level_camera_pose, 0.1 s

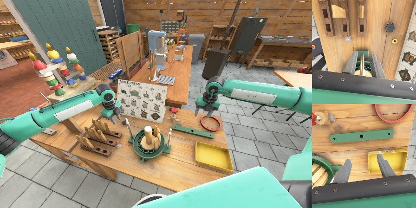R 278 473 422, 0 100 0, 98 0 -18, 60. L -243 506 410, 0 100 1, 43 -1 90, 30. Base. Camera 695, 0 67 74, 100 0 0
R570618355500600500598500482060 L439626352500600501543499590030 B500500500

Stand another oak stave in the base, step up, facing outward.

L427629347500600501536499593030
